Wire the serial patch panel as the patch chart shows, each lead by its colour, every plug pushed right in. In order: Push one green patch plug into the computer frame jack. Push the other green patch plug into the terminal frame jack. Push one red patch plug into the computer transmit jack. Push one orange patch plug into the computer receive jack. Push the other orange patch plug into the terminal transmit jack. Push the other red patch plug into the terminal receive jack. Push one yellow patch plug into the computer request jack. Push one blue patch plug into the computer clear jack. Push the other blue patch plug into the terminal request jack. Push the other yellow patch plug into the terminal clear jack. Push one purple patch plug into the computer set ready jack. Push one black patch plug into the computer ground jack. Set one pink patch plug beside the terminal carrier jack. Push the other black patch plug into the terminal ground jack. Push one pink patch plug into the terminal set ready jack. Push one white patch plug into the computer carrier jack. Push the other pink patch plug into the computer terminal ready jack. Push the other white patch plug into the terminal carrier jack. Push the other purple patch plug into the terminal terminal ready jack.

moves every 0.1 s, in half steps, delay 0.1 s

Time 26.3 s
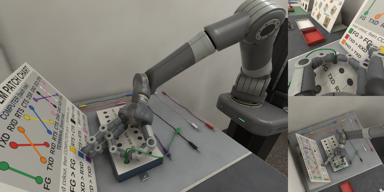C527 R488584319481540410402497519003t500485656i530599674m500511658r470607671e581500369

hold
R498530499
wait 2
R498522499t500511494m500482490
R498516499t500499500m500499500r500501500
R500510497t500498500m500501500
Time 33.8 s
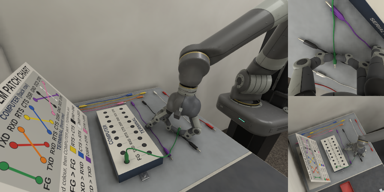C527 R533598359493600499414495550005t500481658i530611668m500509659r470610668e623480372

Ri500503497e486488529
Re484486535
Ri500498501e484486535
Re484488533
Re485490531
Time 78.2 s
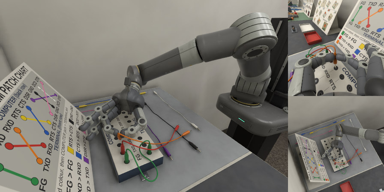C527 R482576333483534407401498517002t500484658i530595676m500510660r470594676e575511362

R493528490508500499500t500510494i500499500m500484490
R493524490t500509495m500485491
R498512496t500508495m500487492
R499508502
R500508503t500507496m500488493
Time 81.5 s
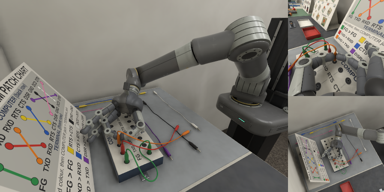C527 R480582336483537409401498517003t500484659i530596676m500510661r470595676e573513363

R503506502e500506493
R502510501
R502514501
R502516504
R500522503i500499501m500465470r500499500
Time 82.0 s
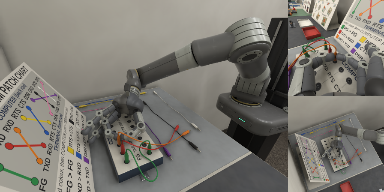C527 R481583336483536408401497517002t500485659i530595676m500510662r470595676e573514362

R500528503
R500534503
R499532502
R499528502
R497530500
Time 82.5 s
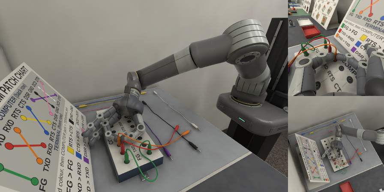C527 R481585336483536408402497517002t500485659i530595676m500510661r470594676e571515362

R500530500
R503530500
hold
R500530500
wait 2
R500516500t500512492m500480487
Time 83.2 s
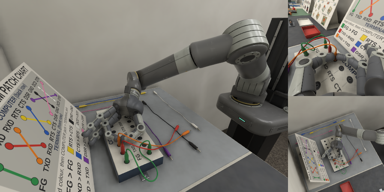C527 R481585336483536408402497517002t500485659i530595676m500510661r470594676e571515362

R500504500t500499500m500499500
R500502500t500498500m500501500
R500500500t500497500m500503500
R500494497t500496500m500504500
R501486496500504500500t500494499i500509496m500508499r500507497
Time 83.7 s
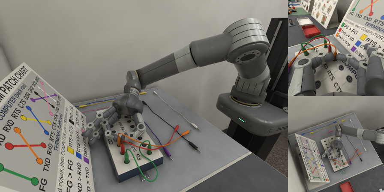C527 R481585336483537409401498517006t500482659i530595676m500512662r470594676e572514362

R499488494500506500500i500517491m500506499r500517490e515498486
R499496494500508500500t500507499i500529481m500493499r500530481
R498500493500508500500t500507499m500494499
R499500494500506500500
Rt500500499
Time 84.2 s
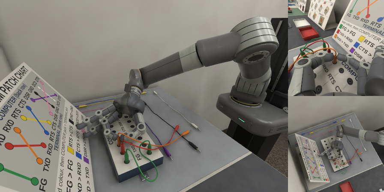C527 R480583335478538410403498523006t500483658i530622659m500512661r470623659e575513359

R500502497t500507496i500499500m500486492r500499500
Rt500515490i500495504m500474482r500496503
R501504498t500522486i500492506m500467474r500493506
R500508500i500492506r500493505
R500512500i500492506r500495504
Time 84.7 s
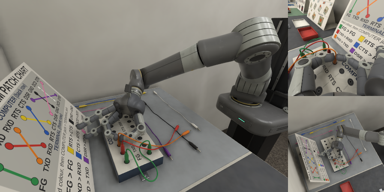C527 R480583334477537410403498523001t500485656i530619662m500510659r470615665e576513359

R500516500i500492505m500468476r500495504
R500522500i500492505r500493504
R500526500i500492505r500496502
R500530500i500492505r500497502
R498532499501500498500i500492505r500494503
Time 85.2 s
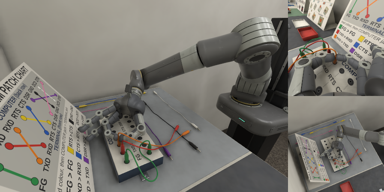C527 R480583335477537410403497524001t500485656i530607670m500510659r470607670e576514359

Ri500492504r500493504
R500534500i500492504r500496502
R501534498i500493503r500496502
hold
R500532500
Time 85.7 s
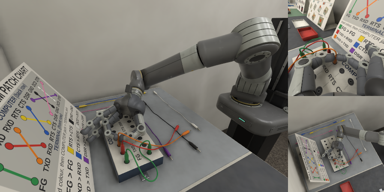C527 R480583335477536410403497524001t500485656i530596675m500510659r470601674e576514359

Rr500497501
R498534499
Rr500497501
hold
R498532499m500468476r500498501
R500526500t500515492i500508497m500476484r500506497
R500518500t500504498i500516491m500493495r500519489
R498510499t500496502i500522487m500506501r500520488
R498502499t500494501i500520486m500508501r500516490e501504496
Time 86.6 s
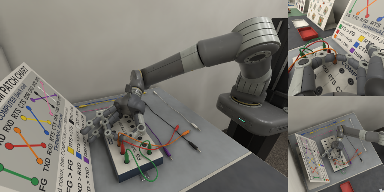C527 R480583335477537410403497524001t500485656i530598675m500510659r470598675e576513359

Rt500494502i500514490m500509502r500514489
R500500500i500510493r500510492
R502490511t500498501m500502500
R501482526t500501500
R504476552t500501500m500499500
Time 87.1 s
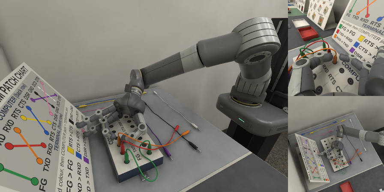C527 R480583335477537410403498524017t500479658i530624658m500519660r470623659e576513359

R511472577503502500500i500501499m500499500
R521476597517504497500e512462528
R531482604532508494500e529464511
R539488603543510489500e545464496
R549492600548512485500e553470482
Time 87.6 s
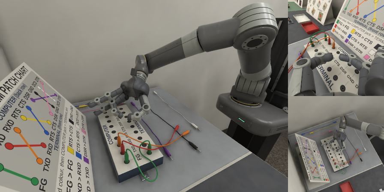C527 R485577357474548416404497528015t500480658i530624658m500518660r470624657e579504366

R560496591551514485500e560480469
R567500581551514485500t500499500m500501500e563492457
R574502571550512482500e563506447
R580504560551512480500e564520440
R591506544551514478500e572534429
